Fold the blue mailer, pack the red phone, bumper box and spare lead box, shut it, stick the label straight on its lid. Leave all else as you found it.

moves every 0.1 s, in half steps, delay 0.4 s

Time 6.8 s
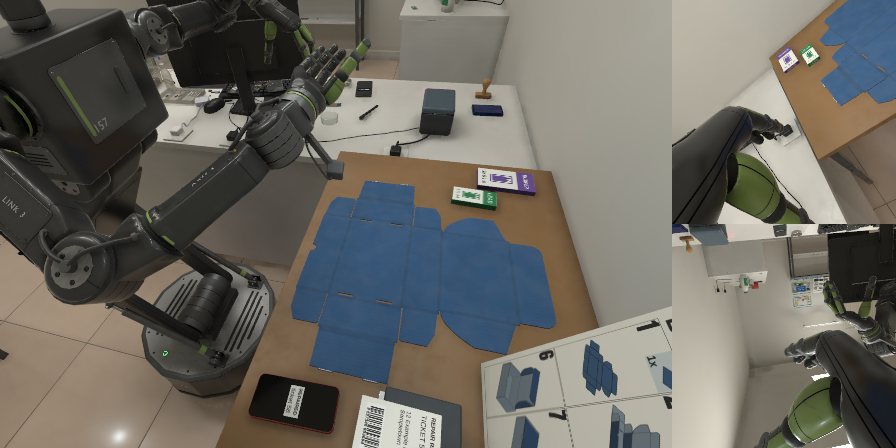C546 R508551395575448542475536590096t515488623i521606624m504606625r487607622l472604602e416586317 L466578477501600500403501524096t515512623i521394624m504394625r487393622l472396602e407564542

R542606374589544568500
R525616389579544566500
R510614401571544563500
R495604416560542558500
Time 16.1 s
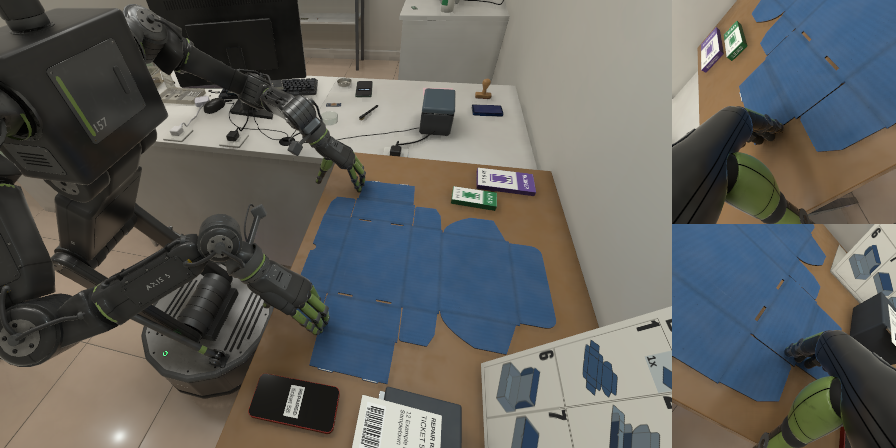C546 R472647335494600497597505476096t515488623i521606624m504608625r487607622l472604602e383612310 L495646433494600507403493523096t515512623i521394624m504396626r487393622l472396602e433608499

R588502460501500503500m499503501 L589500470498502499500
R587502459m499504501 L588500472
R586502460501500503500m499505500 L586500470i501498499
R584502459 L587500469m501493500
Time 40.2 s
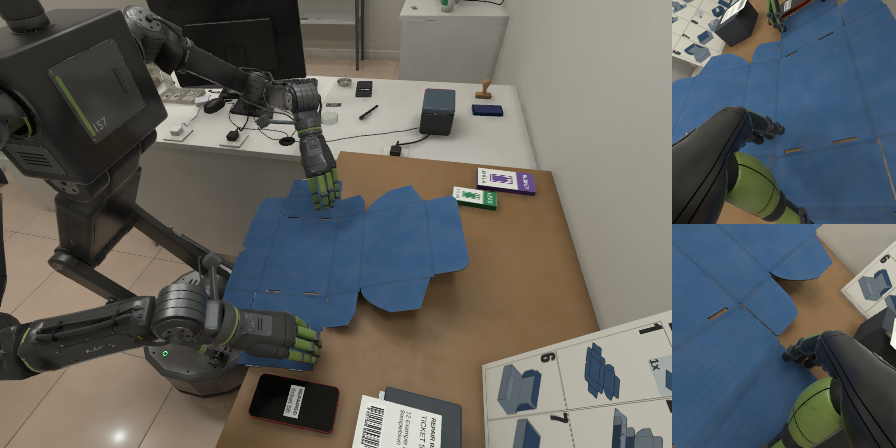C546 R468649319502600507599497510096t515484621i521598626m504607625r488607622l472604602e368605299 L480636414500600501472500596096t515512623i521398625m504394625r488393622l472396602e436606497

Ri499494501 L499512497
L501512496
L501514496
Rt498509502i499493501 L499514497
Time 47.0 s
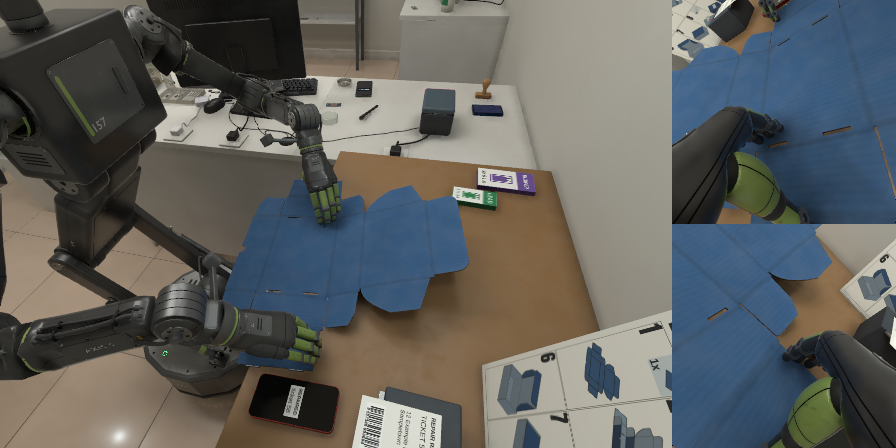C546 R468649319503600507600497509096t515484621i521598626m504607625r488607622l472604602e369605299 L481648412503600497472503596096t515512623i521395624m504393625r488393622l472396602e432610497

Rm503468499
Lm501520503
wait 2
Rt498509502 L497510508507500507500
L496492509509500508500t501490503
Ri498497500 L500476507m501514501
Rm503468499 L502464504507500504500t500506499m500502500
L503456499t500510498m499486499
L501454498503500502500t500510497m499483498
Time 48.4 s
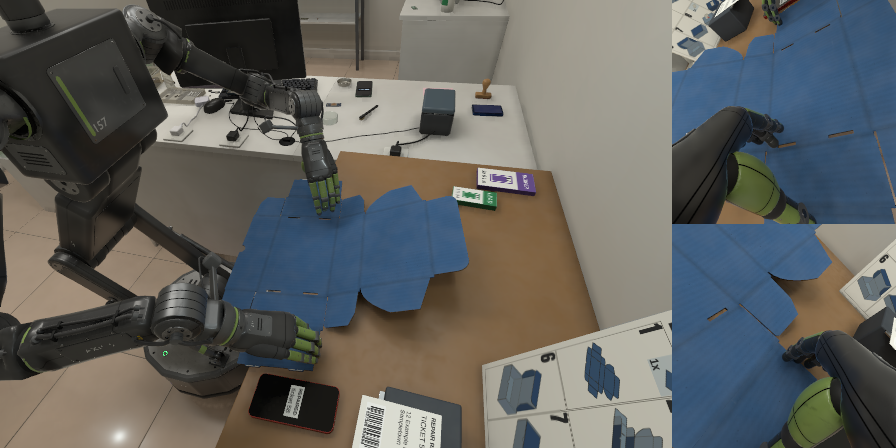C546 R468649319503600507600497509096t515483621i521598626m504606625r488607622l472604602e368605299 L481639414499600501472498596094t515508624i521395624m504403627r488393622l472396602e435607497

Ri498494501 L462420499502472501500
Ri498495501 L470424495502466501500t499499500m500501500r500501500l500501500
L492440495500464500500
Ri498494501 L514456497500464500500t500498501i500502501m500503501r500502500l500501501
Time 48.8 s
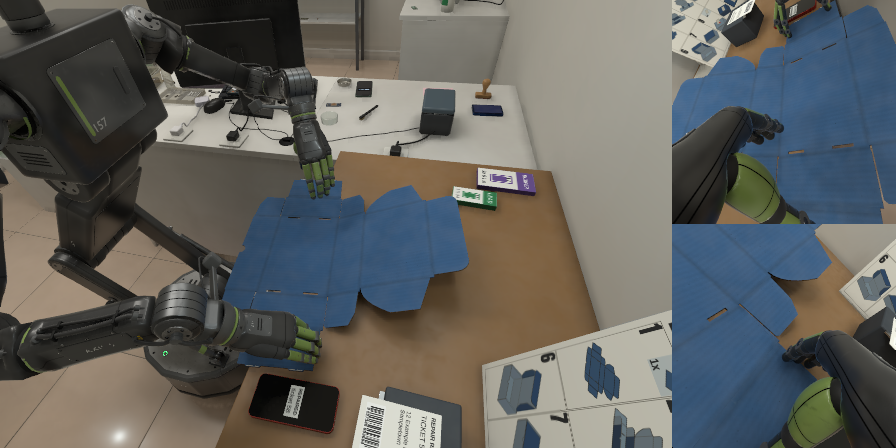C546 R468649319503600507600497509096t515483621i521598626m504606625r488607622l472604602e368605299 L477628415498600502469497595096t516512623i521395624m504394625r488393622l472396602e438603498

L525466498501464503500m500502500l500502502
Rt497509502 L530470498502466501500t500497501i500503501m500503500r500502500l501503502
L528480497500472500500r500502500l500501501
Ri498494501 L525490498500478500500t500497501i500502500m500503500r500503500l500501500
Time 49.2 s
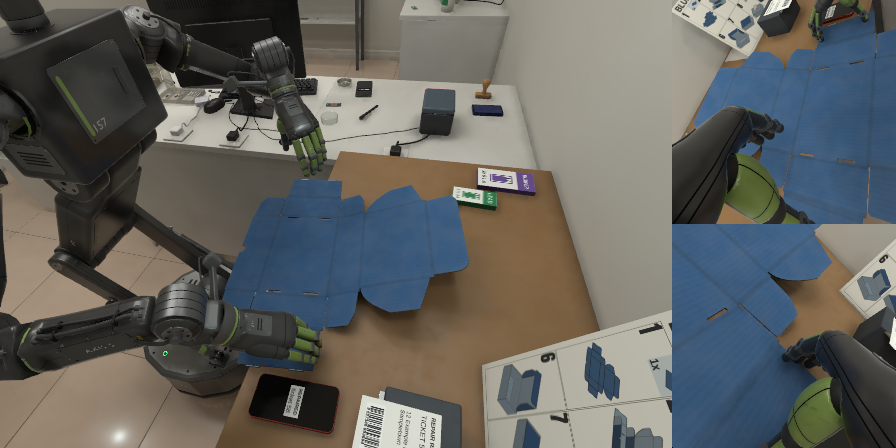C546 R468649319503600507600497509096t515483621i521598626m504606625r488607622l472604602e368605299 L472611415497600502444497583096t515511623i521395624m504394625r488394622l472397602e441600498

L525496498501482498500t500494501i500501500m500501500
L525498498503484499500t500497500m500503500r500503500l500501500
Ri498494501 L525498498502484501500i500498499
Rm503469499 L525498498500486500500t500499499m500504500r500503500l499499500
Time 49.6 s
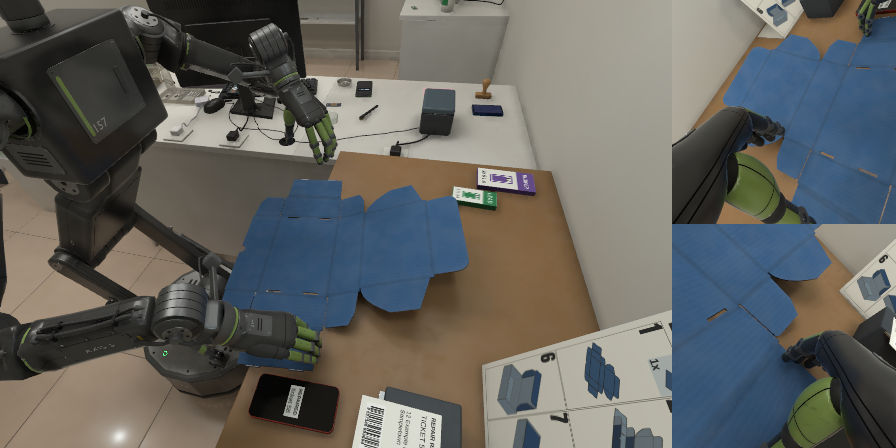C546 R468649319503600507600496509096t515483621i521597626m504606625r488607622l472604602e368605299 L478606415496600500426497567095t515508624i521399626m504398625r488397622l472399604e445597493

L524498496500486500500
Rm503470499 L524498499501484498500t500498500i500496498m500503500r500503500l499499500
L527500513501486498500i500496498
L531500530500490500500t500496501i500493498m500501500
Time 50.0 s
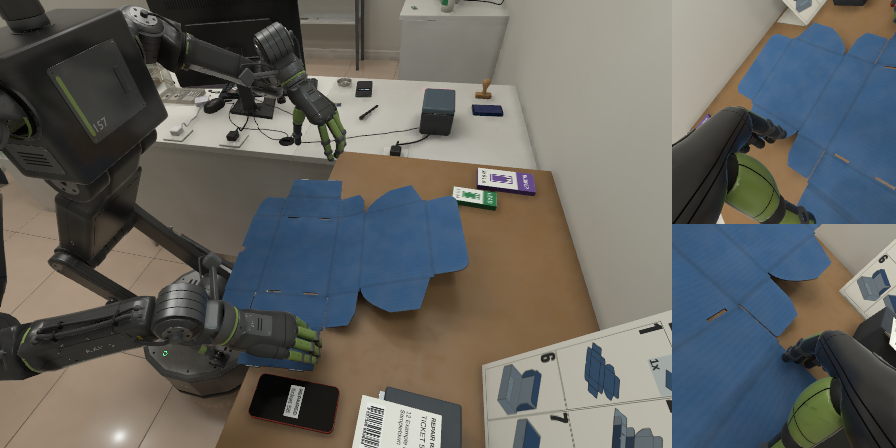C546 R468649319503600507600496509096t515483621i521597626m504606625r488607622l472604602e368605299 L484605416496600501418496557087t515505624i521404627m504401625r488400622l473404607e447596491

L535504559500494500500t500491501i500496499m500501500
L536506576t500501500i500497498m499500500
L521504552i500498499m500499500
L506500516m500499500
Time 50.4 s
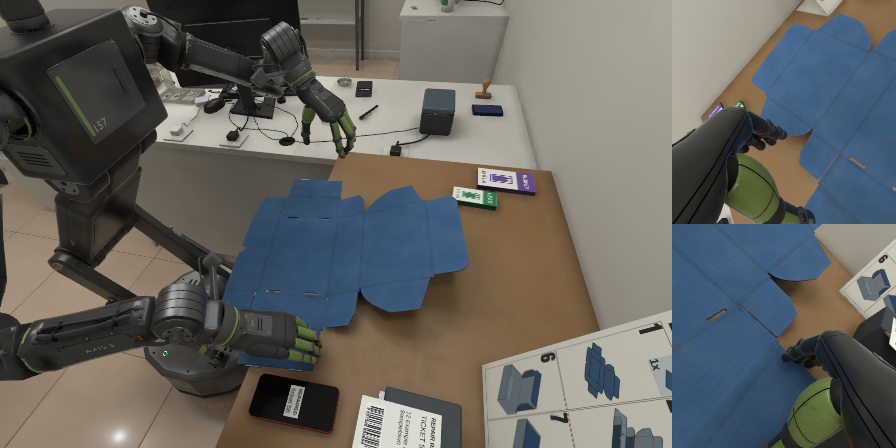C546 R468649319503600507600496509096t515483621i521597626m504606625r488607622l472604602e368605299 L490605418496600500413497549083t515502624i521405627m504404625r488404622l472404607e447595490

Ri498493501
Rm503471499
Li500494498
Lt500493501i500495499m500502500
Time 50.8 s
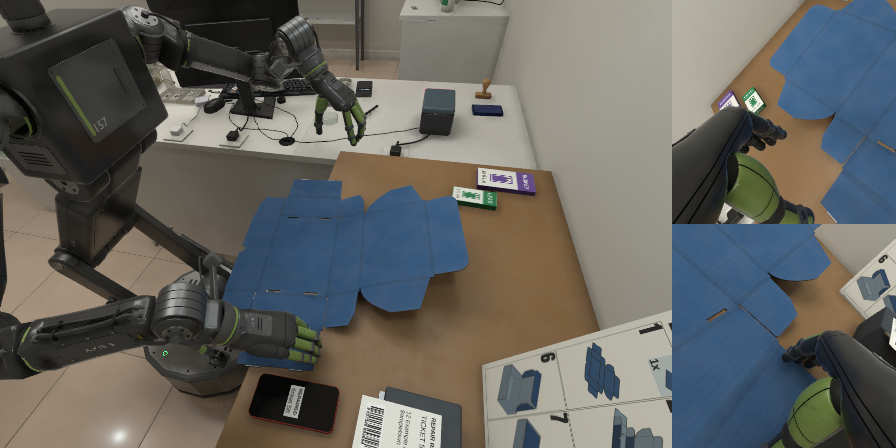C546 R468649319503600507600496509096t514483621i521597626m504606625r488607622l472604602e368605299 L496606430496600500412497547082t515501625i521404627m504404625r488404622l472404607e444594499

Rt498509502 Lt500485501i500499500m500504500
Lt500479500i500505501m500506500
Lt500486500
Lt500514499i501496498m500497500
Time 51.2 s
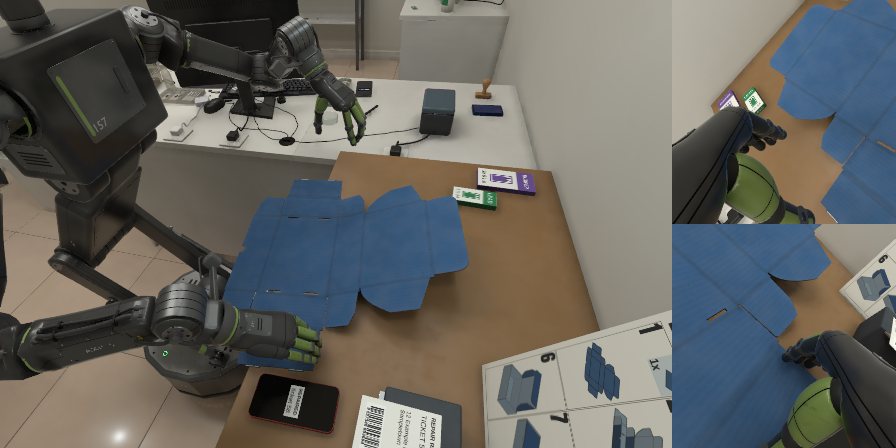C546 R468649319503600507600496509096t514483621i521597626m504606625r488607622l472604602e368605299 L495606430496600500412497547083t515502624i520404627m504404625r488404622l472404607e444594499

Rm503472499 Li501496498m500495500
Li500498498
hold
hold
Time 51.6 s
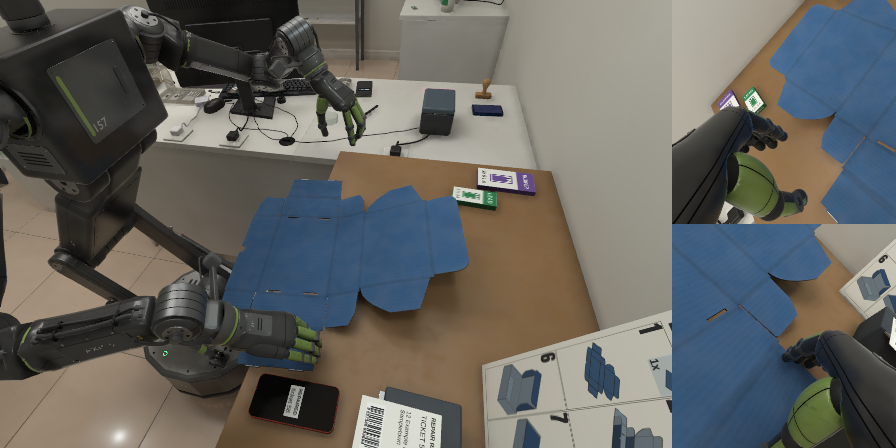C546 R468649319503600507600496509096t514483621i521597626m504606625r488607622l472604602e368605299 L495606430496600500412497547060t515483625i520407628m504409625r488404622l472404607e444594499

hold
hold
hold
Rm503473500
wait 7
Rm503474500
hold
hold
Rt499509502
hold
hold
hold
hold
hold
Rm503475500
hold
hold
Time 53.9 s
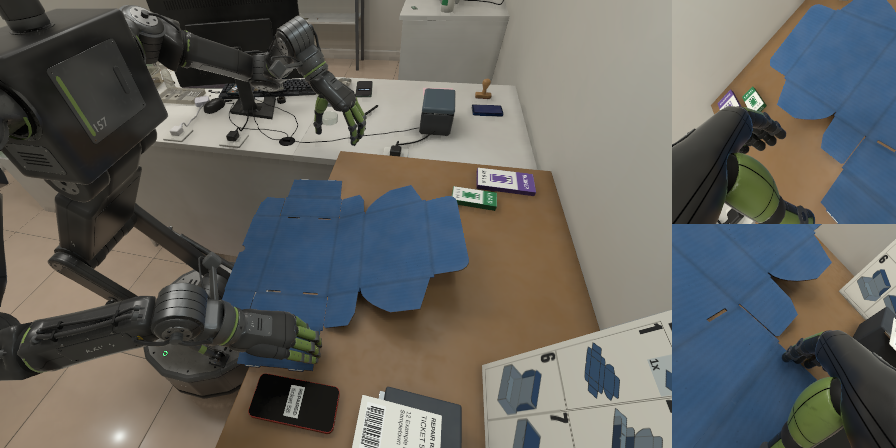C546 R468649319503600507600496509096t515483621i521597626m504606625r488607622l472604602e368605299 L495606430496600500412497547082t515502624i521404625m504404625r488404622l472404607e444594499

hold
Rt498509502
hold
hold
hold
hold
hold
hold
Rm503476500
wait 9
R483540501 L493532493499486497500t500498500i500502500m500502500r500502500l500502501
R484536502 L485566490498472492500t500488500i500512500m500512500r500512500l500511503
R484532502m503477500 L482578488499466490500i500512500m500512500r500512500l500511502
R487528501i498494501 L482576488499466490500t500489500i500512500m500512500r500512500l500512501
R487524501 L480578487498466492500t500490500i500512500m500512500r500512500l500511500
R487520501 L482578488498468492500t500490500i500512500m500512500r500512500l500512500
R489516502 L488586492501480496500t500491500i500512500m500512500r500512500l500511500
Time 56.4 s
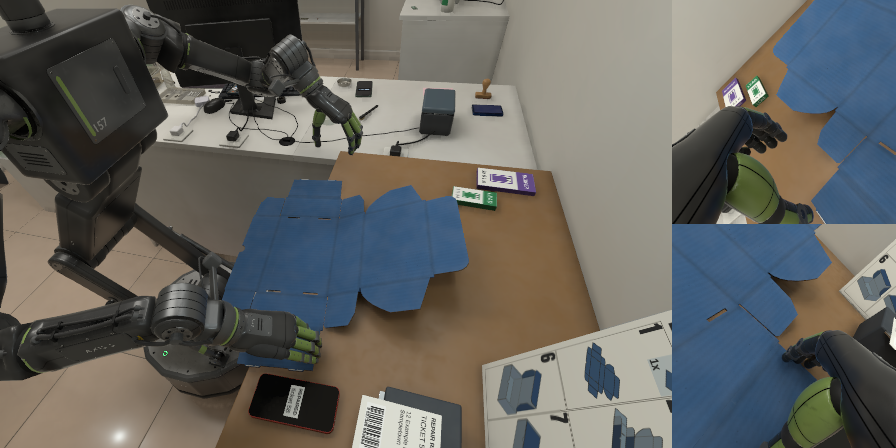C546 R468649319503600507600497509096t515484621i521597626m504606625r488607622l472604602e368605299 L494615429500600499406500535068t515495625i521412625m504412625r488411622l472412609e441599499

R490512501t499506501m503479500 L495588497501494498500t500490500i500512500m500512500r500512500l500512500
R490510501t500504501 L497574501t500490500i500512500m500512500r500512500l500505500e476516508
R492508502i499501500m502486500 L497552501t500489500i500506500m500506500r500505500l501506500
R493508503t501499500i499503499m501490500 L499524502t500498500m500501500r500504500
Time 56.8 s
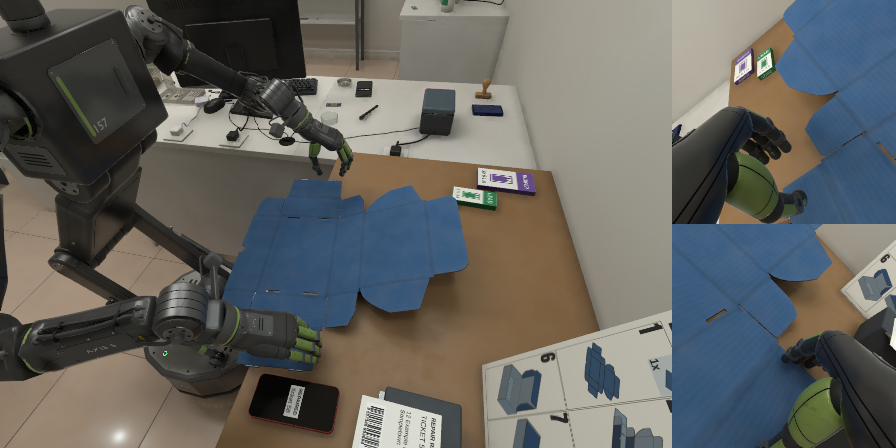C546 R468648319502600507600497509096t514488622i521595627m504603626r488607622l472604602e369605299 L491633427506600499401506511040t515482625i521427625m504427625r488426622l472427609e434609497

Rt502496500i499505499m501493500 Lt501491497i500506498m500503499l500503500
R496508502t501495500i499506499m501495500 Lt502481493i500512496m500507497
Rt501497500m500498501 Lt503474491i500514495m501509497
Ri500503500m500501501 Lt502482493
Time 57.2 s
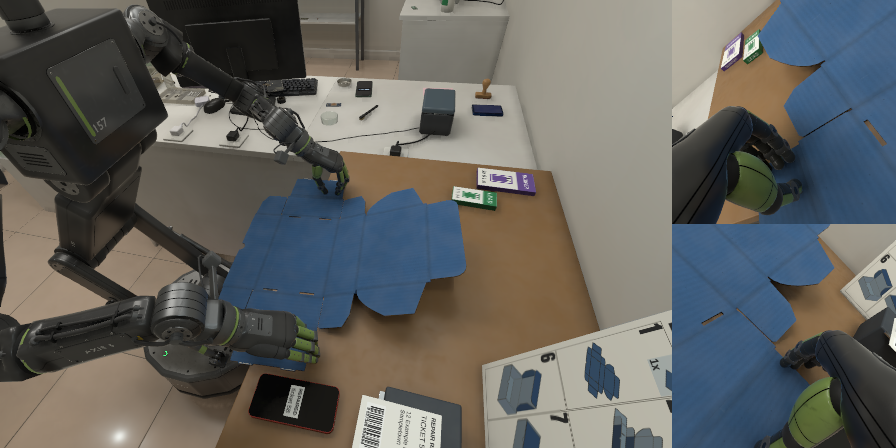C546 R468648319501600507600498510085t513493623i520589627m506596626r488607622l472604602e369605299 L490646426507600499401507510018t515472625i521439626m504439626r488438622l472435609e428614497

Rm499504501 Lt501490496i499505498m500502499
Ri501502499m499507500 Lt501494498i499504499m500499501
Rm498509500 Lt500511505i500493502m499493503
Rm498511500 L500502500
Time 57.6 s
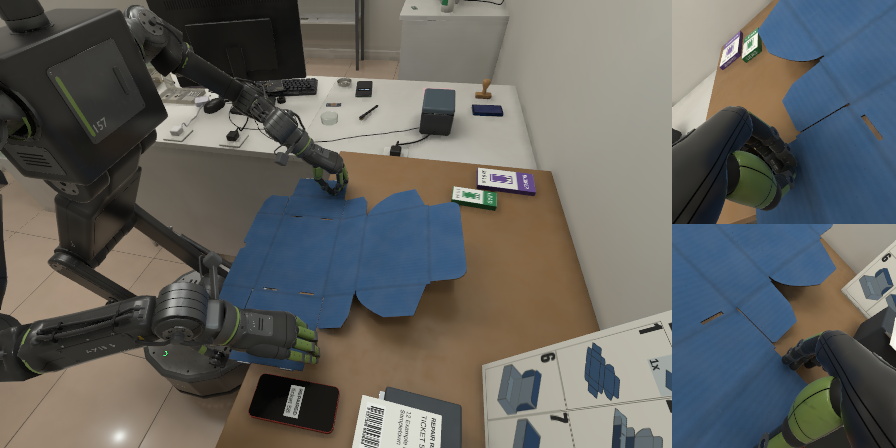C546 R468648319501600507600499510092t515488623i519595627m506594626r488607622l472604602e369605299 L490648427506600499401506510000t516456620i521448623m504446623r488440622l472438609e428614497

R498508503i501502501m498509500 L500506500
Rm499508499 L497510501500500500500t500508503
R496510502m499506499 Lt500509502
R497510505501502503500i501502499m500504499 L502512504502502501500t500510502
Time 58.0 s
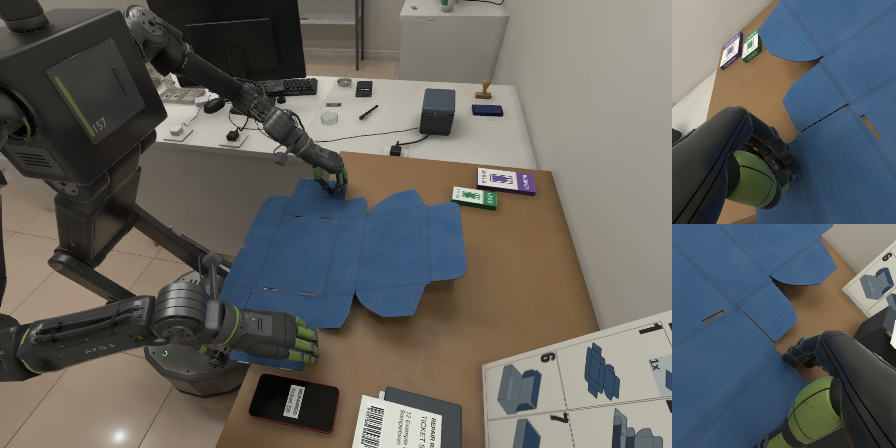C546 R467648319500600507600499510096t515488623i520597626m505600626r488607622l472604602e369605299 L490647427507600499401507510000t515459622i521444624m504443624r488440622l472438609e428614497

R495510511501506503500i501502499 L517512507502506501500t500511503
R493510517499510504500i501503499m500498500 L528512509501510503500t500510503
R493510522499510504500i501501500 L534514510501510503500t499507502
R494512527501510503500m500497500 L537516512500510500500
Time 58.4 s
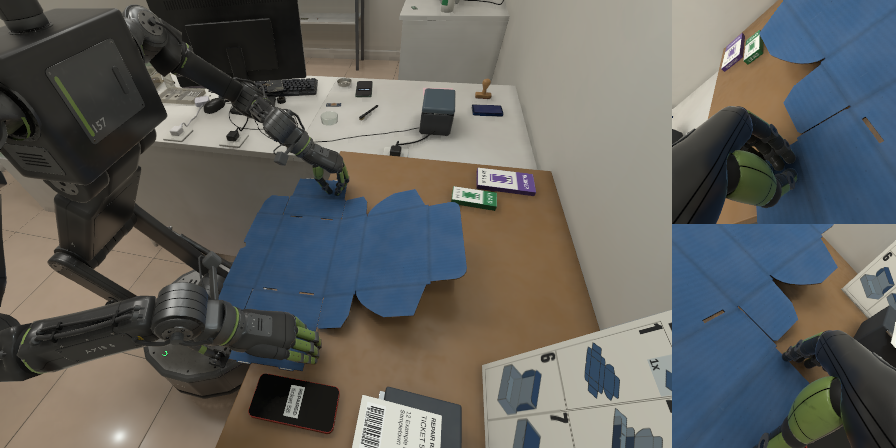C546 R467648319501600507600499510096t515488623i521599626m503609625r488607622l472604602e369605299 L491647426507600499401508510005t515460623i521440625m504440625r488440622l472438609e428614497

R494512527501510503500t504499500m501496501 L538516515501510498500t497495499
R494512527501510503500t505500500i501498500 L536514514503510499500t496490498
R495512526501512503500i501497500m501497501 L538514511501510498500t496488498
R496512521501510503500t505501501i500497501m501496501 L531512508502508497500t495487497
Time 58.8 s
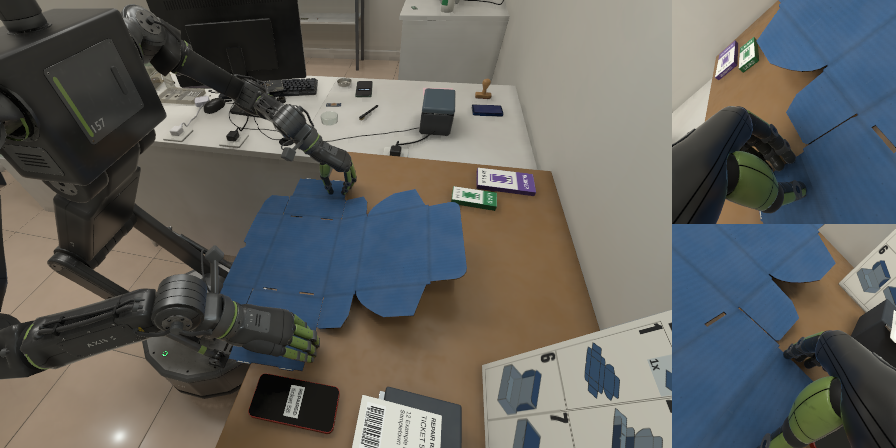C546 R466649321500600507600499503096t512488623i521602625m503609625r488607622l472604602e369606300 L496646427506600498402506517021t518477627i521440625m504440625r488440622l472438609e430612497

R496512514i500494502 L516512508t496488497
Ri499493502m502496501 Lt496490497
Rt502503501i499496501 Lt497493498
Rm501497501
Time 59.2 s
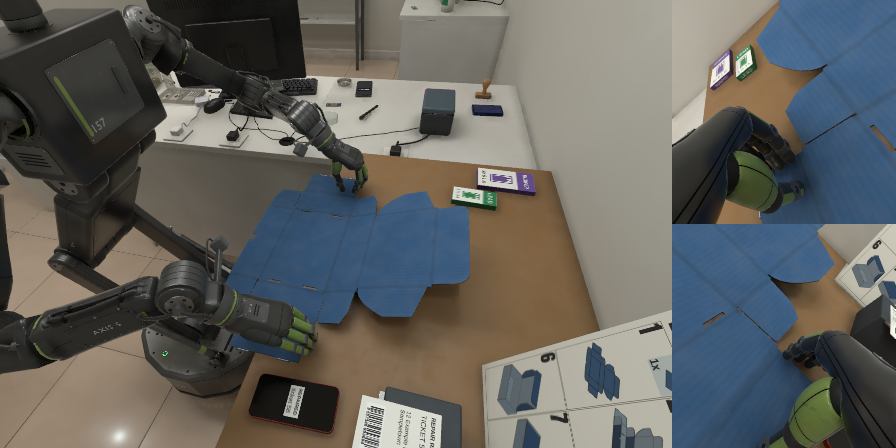C546 R466649325502600506600499495096t515486622i522601625m503608625r488607622l472604602e368608302 L504646428506600497403506525017t517473626i521440625m504440625r488440622l472438609e433609498

Rt502504501 Lt499498500
Ri500496501 L501506503500500500500
Rt502504501 Lt499501501
Rt502505502
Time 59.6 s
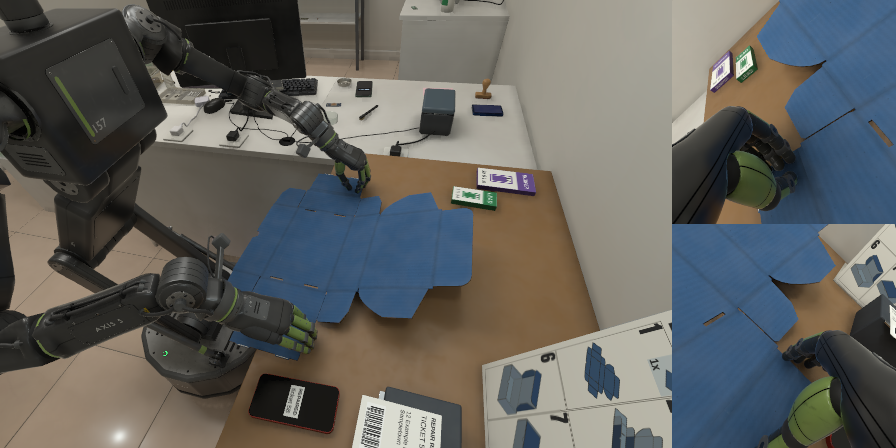C546 R466649326502600507600498494096t516486622i521599626m504606625r488607622l472604602e368609302 L505647429506600498404507526007t514462623i521440625m504440625r488440622l472438609e433609498

Lt500502501
Lt500503501
Rt502505501 Lt500504501
R497498512t502505501 L499494502t501511501i500495500m500495500r500495500l500495500
R500470526499502504500t502506501i499496501 L497472501t501512501
R509458552499508502500 L503454499500502500500t501515501i500491501m500491500r500491500l501491500
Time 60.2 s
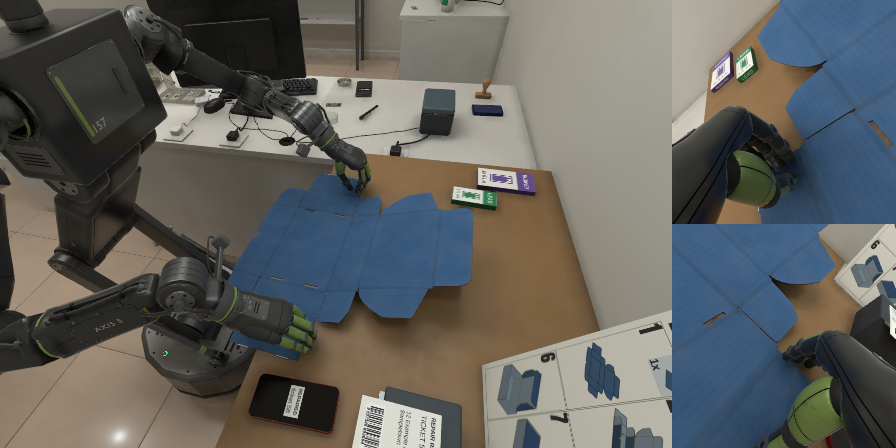C546 R466649326502600507600498494096t516486623i521600626m504607625r488607622l472604602e368609302 L505647429507600498404507526006t514462623i521440625m504440625r488440622l472438609e433609498

R515470579497512501500t499498500i500505499m499502500 L512456500500508500500t500507500i500493500r500493500l500493500
R516488599496514499500t498496500i501509498 L521468502500512500500t500508500i500490500m500491500r500490500l500490500
R519494606496514499500t498496499i501508497 L531476501501516503500t500504500
R522498605494514501500m500501499 L536482500501518503500t500507500i500492500m500491500r500491500l500492500
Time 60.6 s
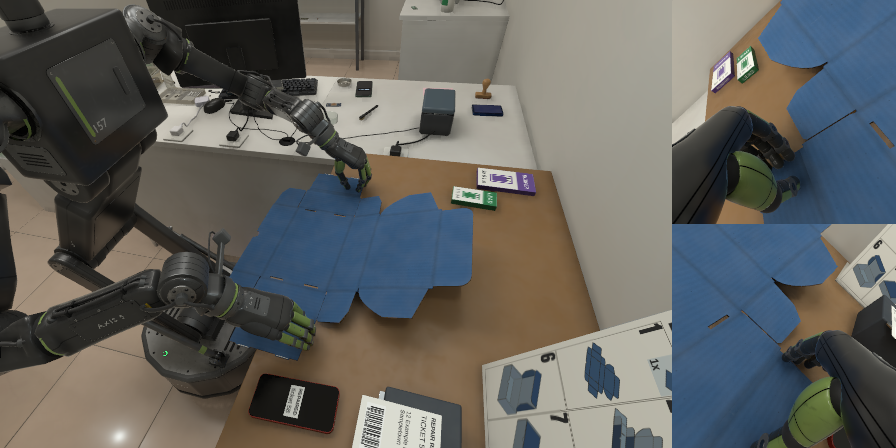C546 R466646328500600507600500493094t517491624i521596627m505604626r488607622l472604602e369609302 L505645429506600498404506526019t515470624i521437625m504437625r488436622l472434609e434608498

R520498601494514501500 L537484498501520503500t500506500i500494500l500494500
R518498600496514499500 L535484497501520503500t500509500i500492500m500491500r500492500l500492500
R515500594497512501500 L535482497502520501500t500508500i500493500m500493500r500493500l501496500
R510508569497508501500 L534482496502520501500t500508500i500492500m500492500r500492500l500493499
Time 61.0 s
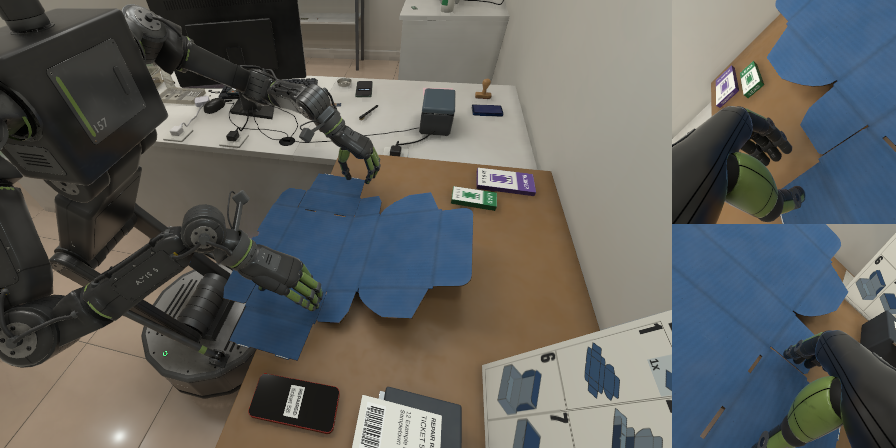C546 R469643348501600504599500483096t516488623i521603625m504606626r488607622l472604602e380616314 L510637429505600498406505534039t515481625i521426625m504427625r488426622l472423610e438604497

R505520529498504499500 L535482497502518501500t500507500i500493500m500493500r500493500l500494499
R499526504 L534484496501518503500t500509500i500491500m500491500r500491500l500494498
R497528498 L535482494501518503500t500508500i500492500m501492500r500492500l500493497
R495520497498500492500 L536478493500514500500
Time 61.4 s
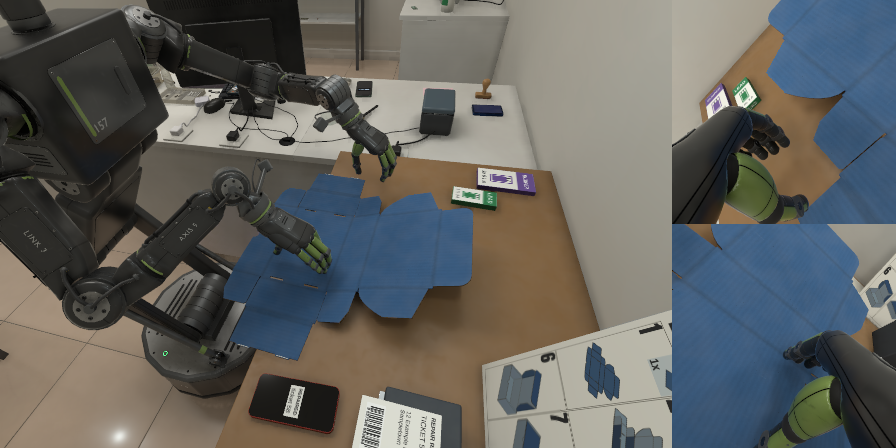C546 R474643369500600501596500473096t515487623i521601626m504606625r488607622l472604602e392620331 L518634428503600499412503548058t515490625i521417625m504416626r488416622l472414610e443599494

R493506500494500480500e475508486 L538468489m500498500
R490502501491500473500 L540462486
R487502501489500469500 L541458481500500500500
R486502500489500466500t501502501m500500501 L541458481
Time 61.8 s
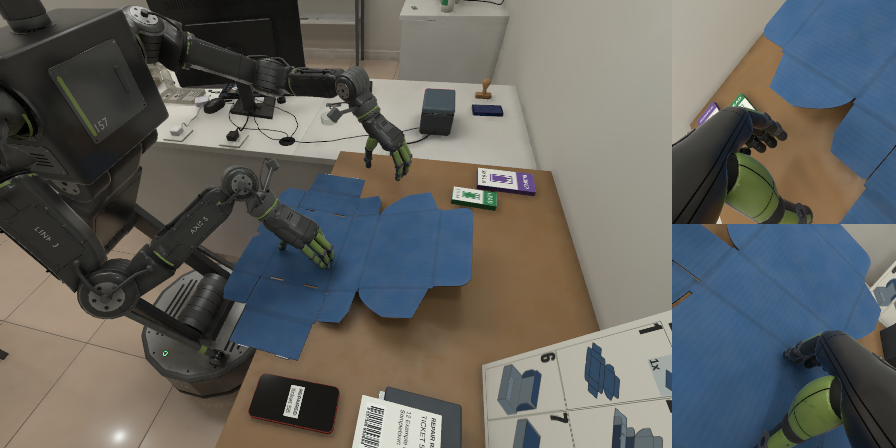C546 R475648373501600500596499471096t515487623i521601626m504606625r488607622l472604602e392622334 L526631428500600499420500560079t515500625i521406626m504406626r488405622l473409608e448594489

R486502500489498466500 L541460484
R490504501493498474500 L527468470501500498500
R494506498497500486500 L499480447
Rt500503501 L480492432
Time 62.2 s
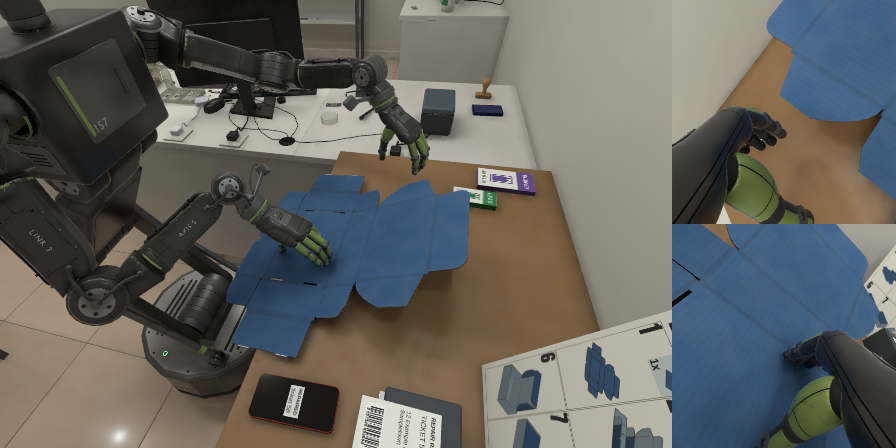C546 R474647373520598494594479472096t515486622i521601626m504606625r488607622l472604602e386624332 L535624425500600499422501562083t514502625i521404626m504404626r488404622l473406607e454587480

L471494431
L469488449e499500490
Rm500499500 L469478477
L470468502
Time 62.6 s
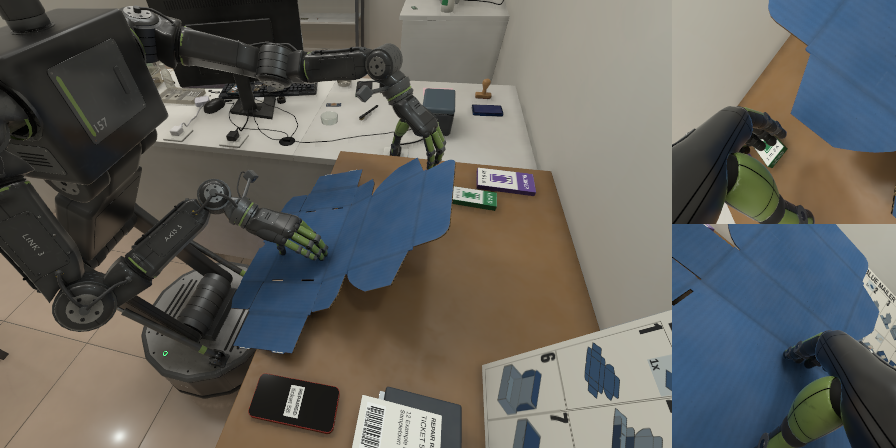C546 R473646373537592490588461474096t515487623i521601626m504607626r488607622l472604602e380626331 L541617418500600499422500562083t514502625i521404626m504404626r488404622l473406607e458580470

Rm500498500 L465464510
Rt500503501 L458458513
L450454515
Rt500504501 L443452518
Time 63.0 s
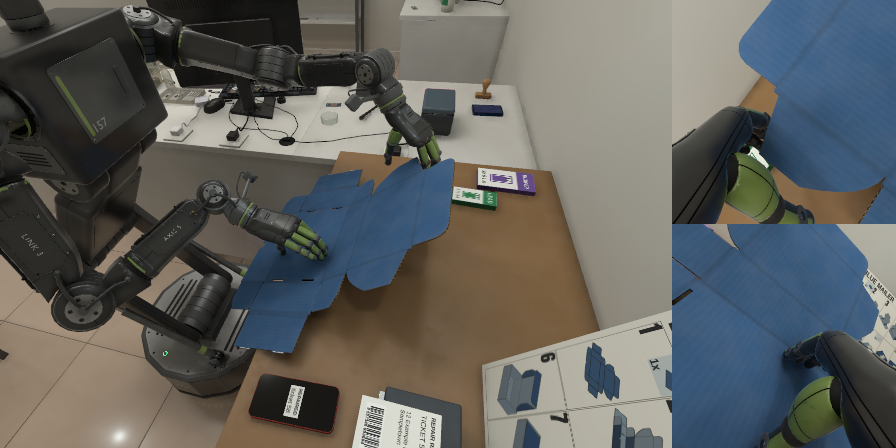C546 R473646373537592490588461474096t515487623i521601626m504607626r488607622l472604602e380626331 L535615407501600500422501562083t514502625i521404626m504404626r488404622l473406607e457580468

L441454517
R502508497502500508500 L440468518
R506512494506500520500 L439492517
R509514494509500530500i500505498m500497500 L439510517i500501500
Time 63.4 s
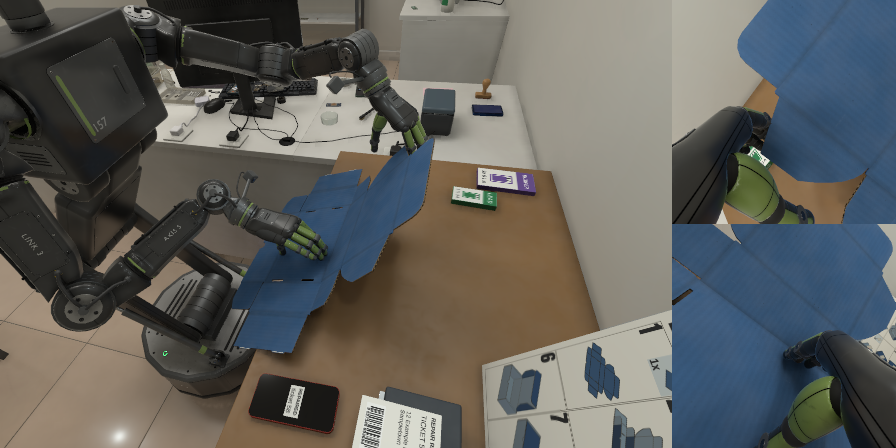C546 R473646373538592490588461474096t515487623i521601626m504607625r488607622l472604602e380626331 L526606410501600499422501562083t514502625i521404625m504404626r488404622l473406607e456582477

R509516494509500534500m500497501 L439518517
R508516496509500534500m500496501 L439520517
R506516494509500534500t500505502 L439522517
R503516495509500527500e529488503 L454516513
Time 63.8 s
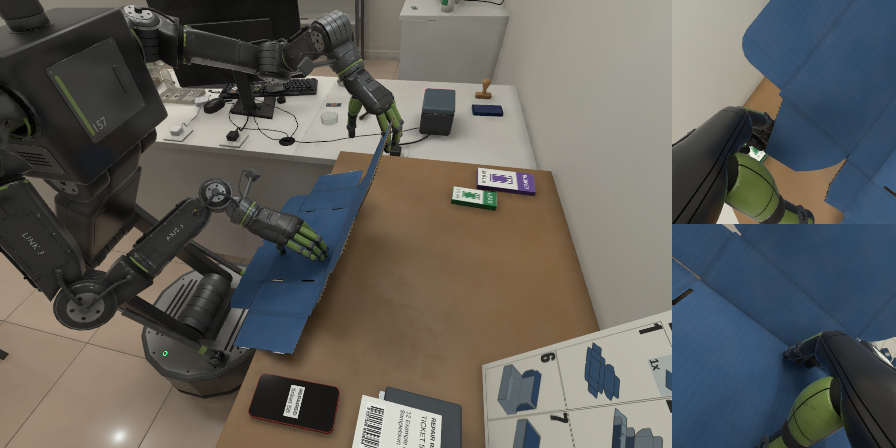C546 R473646373531595491591468473096t515487623i521602626m504607625r488607622l472604602e382625331 L513600414501600499422501562083t514502625i521403625m504404626r488404622l473406607e454584486

Rt501506502i500504499 L478506505
L494498498
Rm501497502
hold
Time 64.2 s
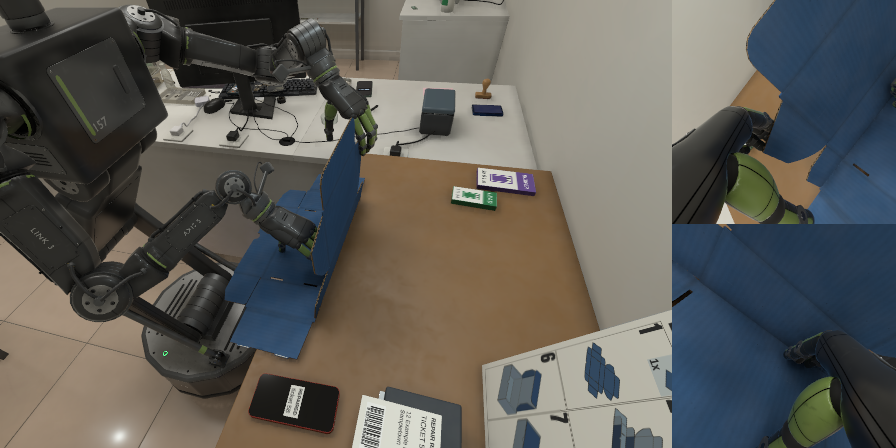C546 R475648373507600498596493472096t515486622i521602625m504607625r488607622l472604602e390623334 L500605418501600499421501562083t514502625i521404625m504404626r488404622l473406607e449589494

Li501502501
hold
hold
Rm501498501
